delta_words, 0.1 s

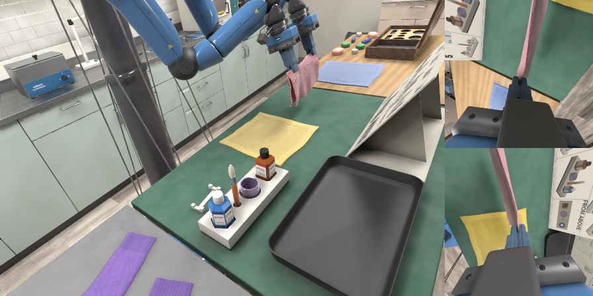R 188 309 873, 29 94 -18, 78 -34 -53, 4. L 289 311 1026, 28 94 -19, -78 34 52, 4. Base. Camera 507, -9 56 83, 99 15 0

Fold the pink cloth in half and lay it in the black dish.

R down 1 away 2 tipaway 0 close 2 L right 1 away 2 tipaway 0 close 1 B500500500
